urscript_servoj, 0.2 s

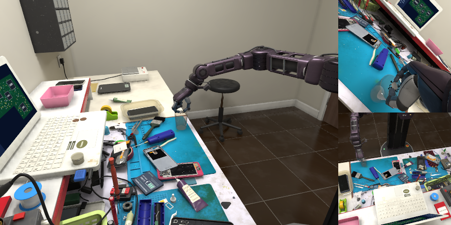R joints 90 82 -101 78 101 -43 -14, 488 -495 843, 0 0 -100, 100 9 0, 10, tips 14 23 91, 15 53 92, 6 37 55, -8 35 49, -18 35 44. Torso joints 565. Camera 718 367 1281, -18 -88 -44, -98 21 -3
servoj([1.5700, 1.4365, -1.7638, 1.3590, 1.7620, -0.7475, -0.2494])
rq_move(225)
set_thumb([0.014, 0.023, 0.091])
set_index([0.015, 0.053, 0.092])
set_middle([0.006, 0.037, 0.055])
set_ring([-0.008, 0.035, 0.049])
set_little([-0.018, 0.035, 0.044])
set_torso([0.565])

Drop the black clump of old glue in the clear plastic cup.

servoj([1.5706, 1.4358, -1.7645, 1.3612, 1.7566, -0.7477, -0.2445])
rq_move(237)
set_thumb([0.014, 0.025, 0.090])
set_index([0.015, 0.051, 0.091])
set_middle([0.006, 0.037, 0.054])
set_ring([-0.008, 0.035, 0.048])
set_little([-0.018, 0.035, 0.043])
